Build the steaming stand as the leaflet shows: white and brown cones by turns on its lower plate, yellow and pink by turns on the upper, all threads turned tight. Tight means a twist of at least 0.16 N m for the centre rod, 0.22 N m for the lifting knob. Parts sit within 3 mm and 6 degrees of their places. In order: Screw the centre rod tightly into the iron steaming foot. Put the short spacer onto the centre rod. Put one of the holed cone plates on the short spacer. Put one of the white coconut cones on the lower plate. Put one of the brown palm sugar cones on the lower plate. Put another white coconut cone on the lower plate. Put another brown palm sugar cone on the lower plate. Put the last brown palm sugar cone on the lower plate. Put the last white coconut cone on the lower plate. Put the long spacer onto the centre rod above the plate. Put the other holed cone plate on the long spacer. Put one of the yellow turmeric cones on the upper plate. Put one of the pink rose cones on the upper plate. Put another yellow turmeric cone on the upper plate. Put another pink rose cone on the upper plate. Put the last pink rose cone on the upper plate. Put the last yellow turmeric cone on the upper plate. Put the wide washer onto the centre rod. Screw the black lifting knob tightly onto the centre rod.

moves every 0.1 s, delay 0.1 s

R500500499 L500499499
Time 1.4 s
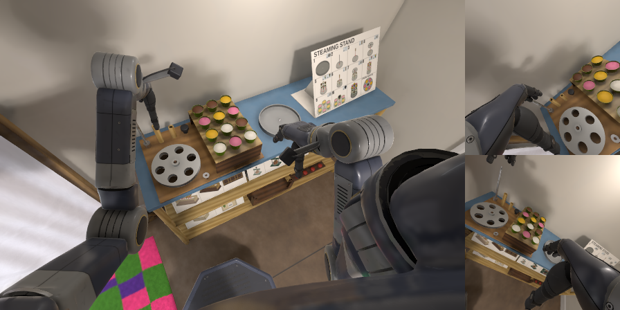C557 R537619326500600500465500594096t515488623i521606624m504606625r487607622l472604602e564629261 L443612360500600500535500406096t515512623i521394624m504394625r487393622l472396602e444611276

B501498500
B503492499
L500500499 B506483497
R502500500 B510474495
R504501501 B513467494
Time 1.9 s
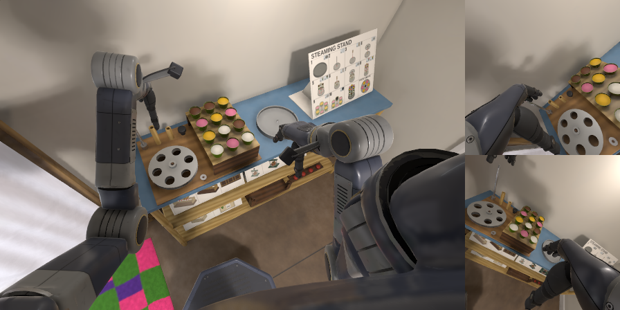C557 R537618327500600500465500594096t515488623i521606624m504606625r487607622l472604602e564629261 L444612360500600500535500406096t515512623i521394624m504394625r487393622l472396602e444611277

B515460493
B517454492
B519448491
B521444490
B522440489
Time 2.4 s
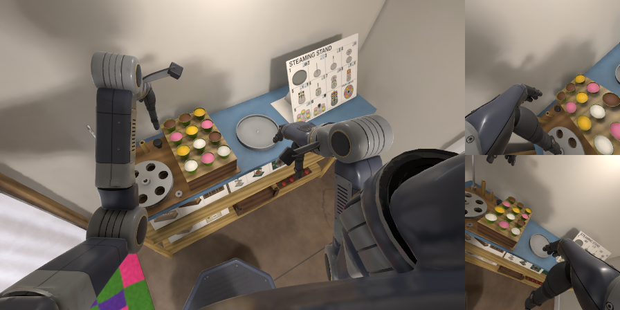C557 R537618327500600500465500594096t515488623i521606624m504606625r487607622l472604602e562629260 L443612360500600500535500406096t515512623i521394624m504394625r487393622l472396602e442611274

B523438488
B523436488
B524436489
B523437489
B522440489
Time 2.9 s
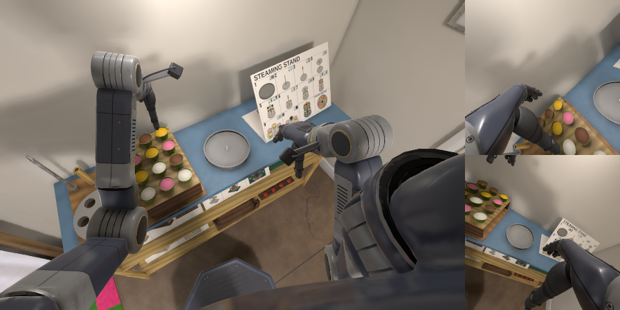C557 R537619326500600500465500594096t515488623i521606624m504606625r487607622l472604602e561629259 L443612360500600500535500406096t515512623i521394624m504394625r487393622l472396602e441611273

B521443490
B520447491
B518452491
B516458492
B513465494
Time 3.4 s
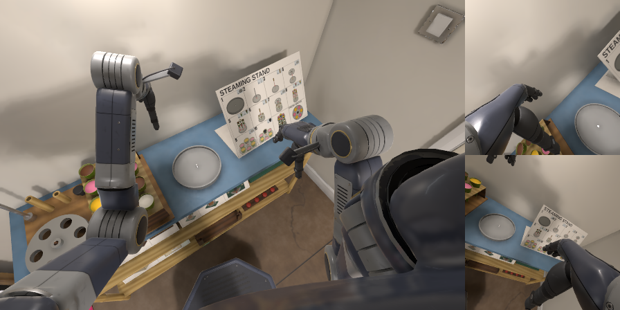C558 R537619326500600500465500594096t515488623i521606624m504606625r487607622l472604602e561629259 L443612359500600500535500406096t515512623i521394624m504394625r487393622l472396602e441611274

B510473495
B507481496
B505489498
hold
hold
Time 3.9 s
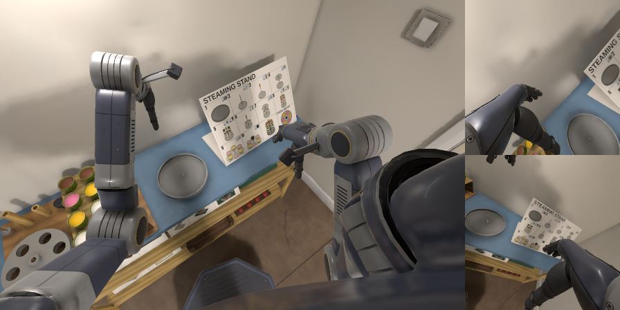C557 R536619326500600500465500594096t515488623i521606624m504606625r487607622l472604602e563629260 L442612359500600500535500406096t515512623i521394624m504394625r487393622l472396602e443611275

hold
hold
hold
hold
hold
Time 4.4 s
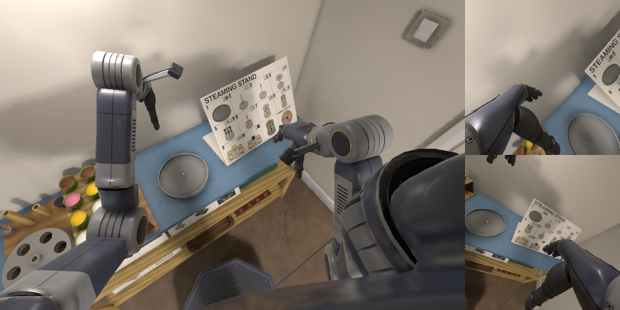C557 R537619326500600500465500594096t515488623i521606624m504606625r487607622l472604602e564629261 L443612360500600500535500406096t515512623i521394624m504394625r487393622l472396602e444611276

hold
hold
R499501498e501501501 L499501498
R500507499e501507501 L500507499e500507500
R500515499e501515500 L500515499e500515501
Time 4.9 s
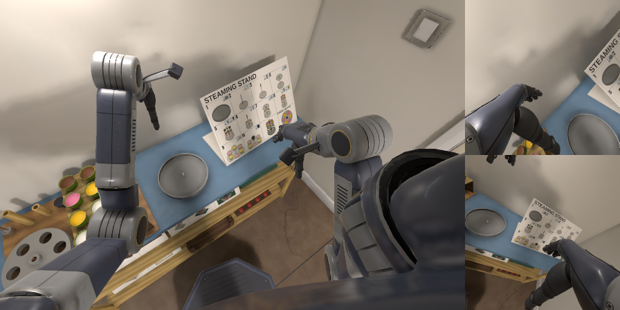C557 R537619327500600500465500594096t515488623i521606624m504606625r487607622l472604602e564629261 L443612360500600500535500406096t515512623i521394624m504394625r487393622l472396602e444611276

R500522499e495521498 L500521499e500520500
R500524498e491523496 L500523499e500522499
R500521498e497521499 L499521499e500521500
R500515498e512517506 L499515498e500518502
R500507498e512509506 L500506498
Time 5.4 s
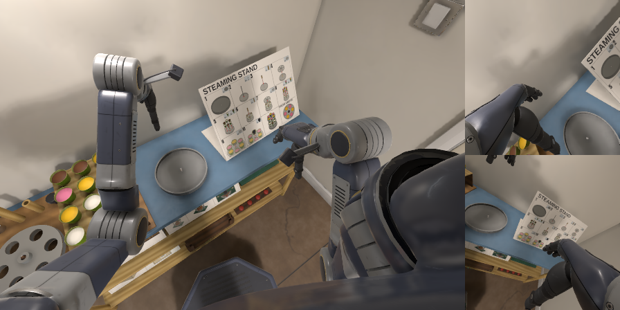C557 R537619327500600500465500594096t515488623i521606624m504606625r487607622l472604602e561629260 L443613360500600500535500406096t515512623i521394624m504394625r487393622l472396602e444610276

hold
hold
R499500499
hold
hold
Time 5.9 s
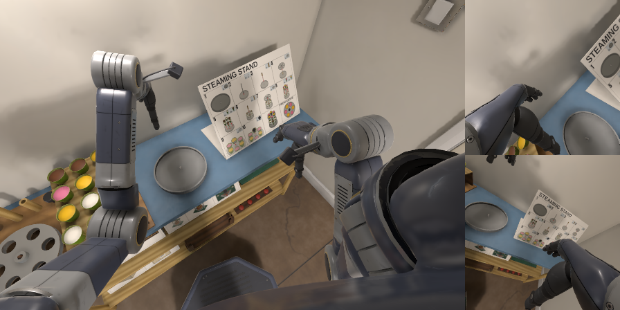C557 R537619327500600500465500594096t515488623i521606624m504606625r487607622l472604602e564629261 L443612360500600500535500406096t515512623i521394624m504394625r487393622l472396602e444611276

Lr500501500
Li501500500m501500500r500518501l500505503
Li502500500r501547490l503533506
Li502500500m502500500r502562461l507560489
Lr502542450l507555459
Lr501515459l502527455
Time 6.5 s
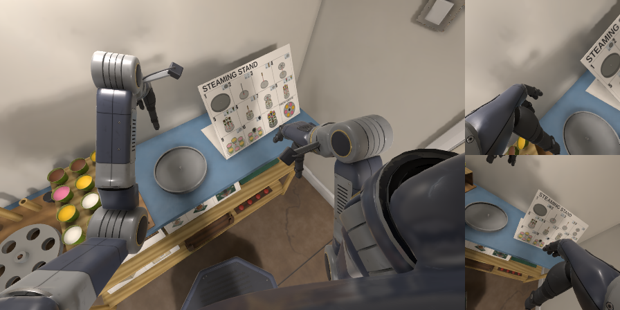C557 R537619327500600500465500594096t515488623i521606624m504606625r487607622l472604602e564629261 L443612360500600500535500406096t515512623i523395624m505394625r488445608l476434607e444611276

Ll501504471
Ll500499493
R499499499 L499499498t500497501i500506501m500503500l501499497
R497496501503494503500e494501499 L492492492501498499500t500489501i500515501m500512500
R494494504506488506500e486503497 L484486483502495499500t500488501i500514501m500512500
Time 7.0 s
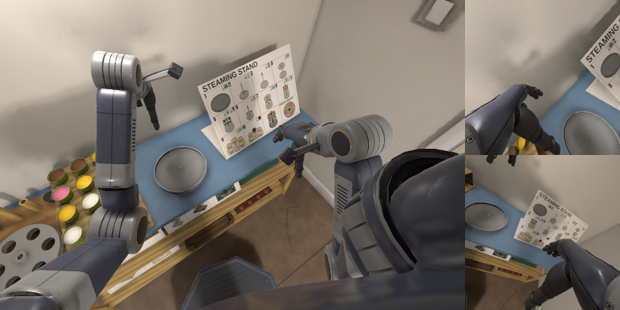C557 R537618327500600500465500594096t515488623i521606624m504606625r487607622l472604602e564629261 L443612360500600500535500406096t515512623i523396625m506395625r490460567l478461562e444611276

R492492506507486507500e487503498 L474495473503493498500t500488500i501511500m500512500l500500499
R492491506507486507500e491501501 L467510465503491498500t500489500i501511500m500512500
R492492506507485508500e494501502 L464517462504489497500t500487500i500511500m500512500
R493492506508485508500e498501503 L463518462504489497500t500489500i500504500m500511500
R493492507508486508500e503500503 L464518463504490498500t500496500i500503500m500505500
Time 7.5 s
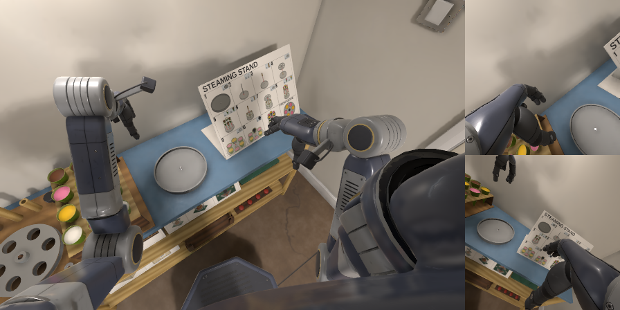C557 R533615331486598510444484581096t515488623i521606624m504606625r487607622l472604602e559630261 L429613345503600506548504412060t515492624i524418626m506415625r490460567l478461560e441619266

R493492507507486508500 L464518463503490498500t500497500m500503500
R493492507507486507500 L464518462503489497500t500496500i500504500m500502500r501500499
R493493507507486507500 L464519462504489497500t500499500i500501500m500501500
R493493507508485508500 L465519462504489498500t500499500
R493492507508485508500 L465518462504490498500t500501500
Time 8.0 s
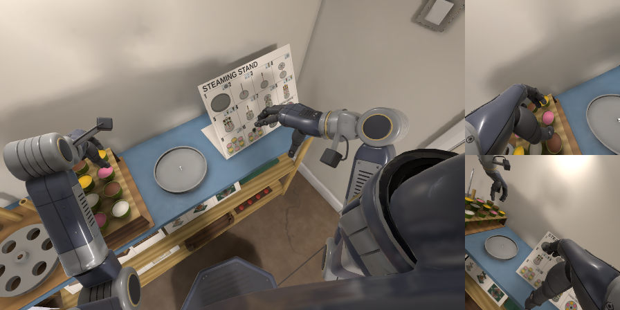C557 R528610335468593517428465560096t515488623i521606624m504606625r487607622l472604602e563629264 L409623325507599515565507424047t515484624i524423626m506422625r490460566l478461560e441628245

R493492507507486508500 L464518462504490497500
R493493508507486508500 L464518463503489497500
R493493508507486508500 L464518463503489498500
R494493507507487507500 L464519463504489498500
R496495504505492505500 L464519463504489498500
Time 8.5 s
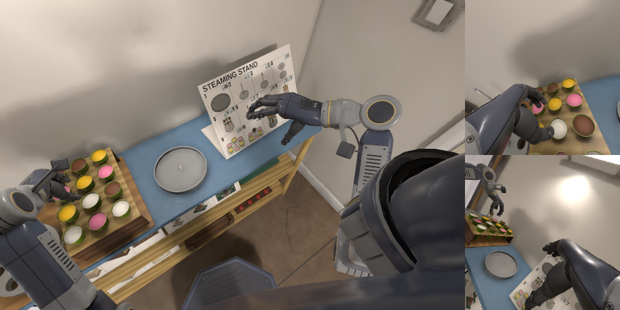C557 R523606340450585518422447532096t515488623i521606624m504606625r487607622l472604602e570627269 L390633306508597523579508439048t515485624i524422626m506422625r491460566l479461560e447631229

L464519463504489497500
R500499499500500500500 L461519465504489497500
L459519468504489498500
L457519473504488498500
R500500499 L455519477505488497500
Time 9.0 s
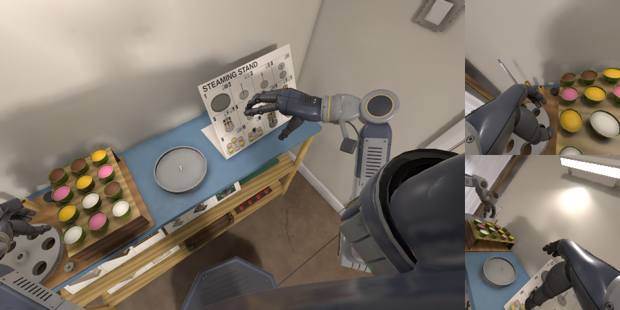C557 R522604341445582517422443525096t515488623i521606624m504606625r487607622l472604602e572626271 L369644287507594532590508458048t515485624i524422626m506422625r491460566l479461560e450631226

L453518482505488497500
L452518487504488498500
L451517494504488498500
L450516501504488498500
L450515507504489498500
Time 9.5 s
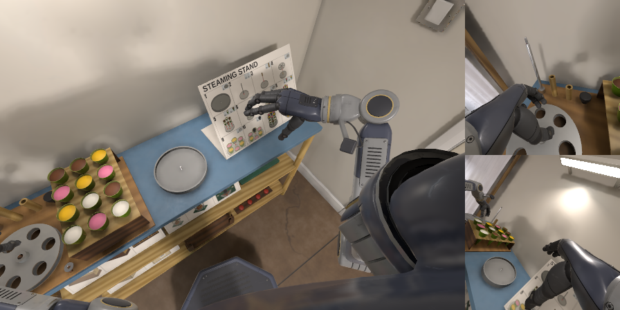C557 R522604341445582517422443525096t515488623i521606624m504606625r487607622l472604602e572626271 L343654279504591542598505479048t515485624i524422626m506422625r491460566l479461560e439630236

L450514510503489498500
L450514512503489498500
L452514513504489498500
L463519515503491499500
L477524517501494500500
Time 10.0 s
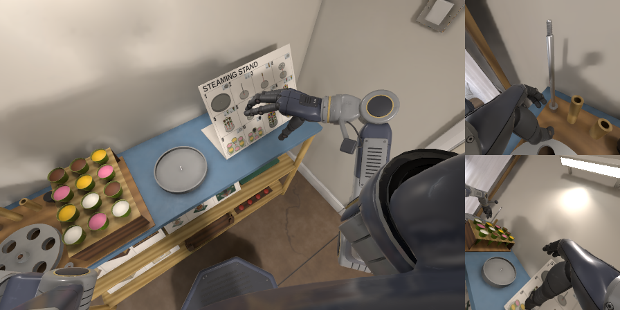C557 R522604341445582517422443525096t515488623i521606624m504606625r487607622l472604602e572626271 L315663284500587549600500500048t515485624i524422626m506422625r491460566l479461560e419622248

L489518512
L497507505500499501500
hold
hold
hold
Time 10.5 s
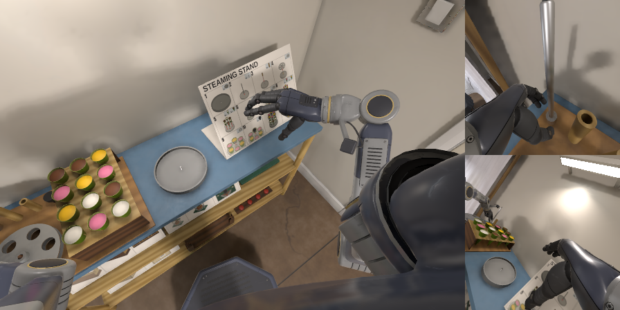C557 R522604341445582517422443525096t515488623i521606624m504606625r487607622l472604602e572626271 L309670289498587550600500505048t515485624i524422626m506422625r491460566l479461560e412617251

hold
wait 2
R501500498 L501498500
hold
L501499499
hold
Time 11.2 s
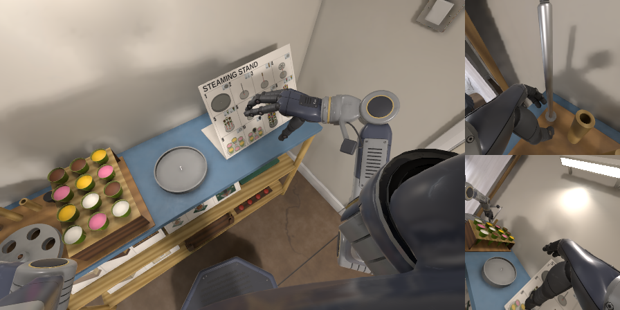C557 R522605341445582517422443525096t515488623i521606624m504606625r487607622l472604602e572627270 L309670289498587550600500505048t515485624i524422626m506422625r491460566l479461560e413618251

hold
L500505503t500496500i500504500m500504500
L500512506t500495500i500506500m500505500
L500513507t500495500i500506500m500505500
L500510506t500495500i500506500m500505500
L501506503t500496500i500506500m500505500
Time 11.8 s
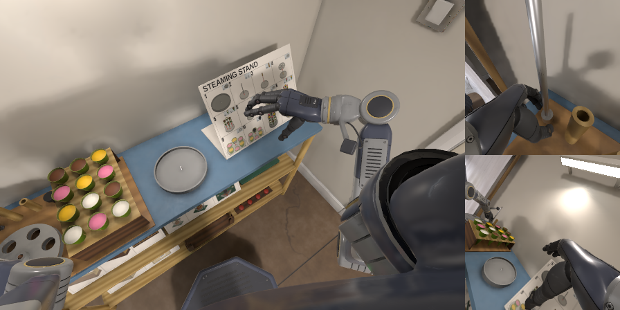C557 R522605341445582517422443525096t515488623i521606624m504606625r487607622l472604602e572627270 L309675292498587550600500505038t515480625i524428626m506427625r491460566l479461560e411617251

L501503501t500496500i500506500m500505500
Lt500495500i500506500m500505500
Lt500495500i500506500m500505500
Lt500495500i500502500m500506500
Lt500495500m500506500
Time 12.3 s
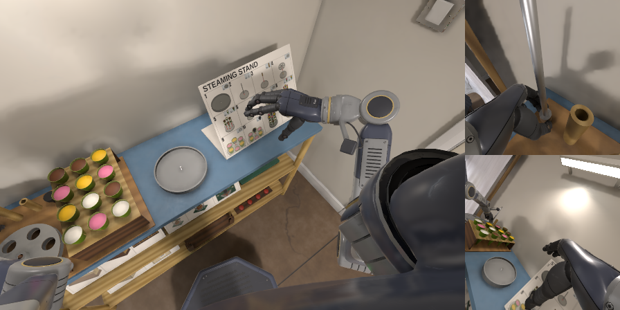C557 R522605341445582517422443525096t515488623i521606624m504606625r487607622l472604602e572627270 L308676293497587550600500505024t515474625i524436626m506434626r491460566l479461560e411616251

Lt499500500m500506500
Lt500493498i499506498m500503498
Lt501482495i498512497m500508496r499500498l500500498
L502498500t503472490i497516495m499512494r500500497l501500497
L502484500t503471489i497516494m499514494r500500497
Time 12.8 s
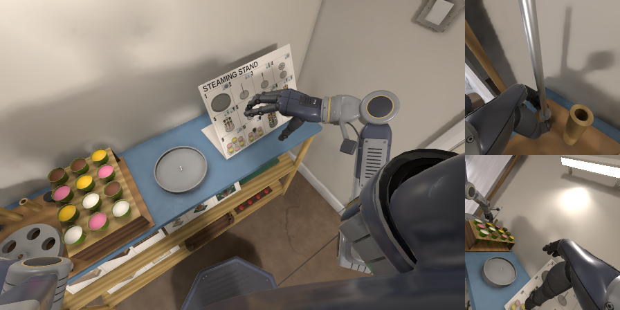C557 R522605341445582517422443525096t515488623i521606624m504606625r487607622l472604602e572627270 L308676293497587550600500505020t515472624i524437626m507436625r490460565l478461558e411616251

L501467500t503475491i498515495m499513495r500500497l501499497
L504452500t503474490i498516494m500514494r500500497
L508446501t503472489r500500497l500500498
L515445505500501500500r500500497l500500498
L522449509500502500500m499514494l500500498
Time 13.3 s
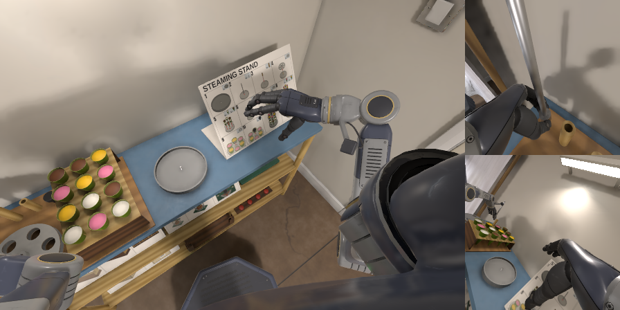C557 R522605341445582517422443525096t515488623i521606624m504606625r487607622l472604602e572627270 L311656293497587550600500505019t515471624i524438626m507436625r490460560l479460554e415618253

L532458512500503500500r500499498l500499498
L540467515500504500500
L546477518500505500500
L549485519499505500500t504472489r499499499l500499499
L551493519499505500500
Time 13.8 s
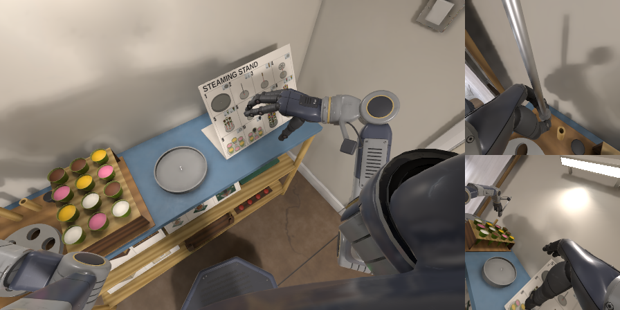C557 R522605341445582517422443525096t515488623i521606624m504606625r487607622l472604602e572627270 L331638302500587549600500499019t515471624i524438626m507436625r490459558l479459552e425622254

L552498520500505500500
L552500520500505499500r500499499l500500499
L551501520500505499500
L551501520500505500500
L551501519499505500500
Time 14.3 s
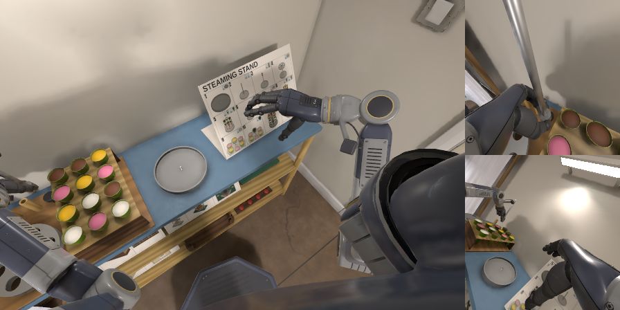C557 R522605341445582517422443525096t515488623i521606624m504606625r487607622l472604602e572627270 L359638313504588548600500490019t515471624i524438626m507436625r490458556l478458551e440628245

L551501519499505500500
L551501519500505500500
L550501519500505500500
L550501519500505499500t505472489m499515493
L550502519499505499500
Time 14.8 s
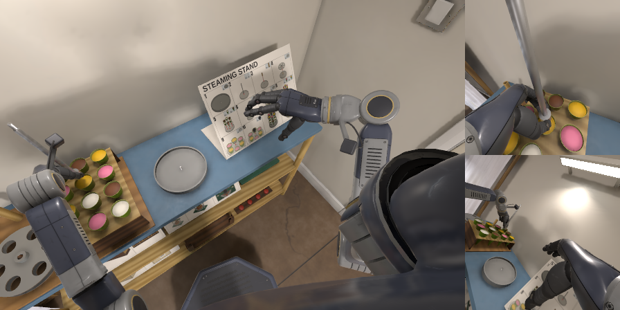C557 R522605341445582517422443525096t515488623i521606624m504606625r487607622l472604602e571627270 L387639324508588546598501482019t515471624i524438626m507436625r490457556l478458551e447631236

L551502519499505500500
L551501519499505500500
L550501519500505500500
L550501519500504500500
L550502519499504499500
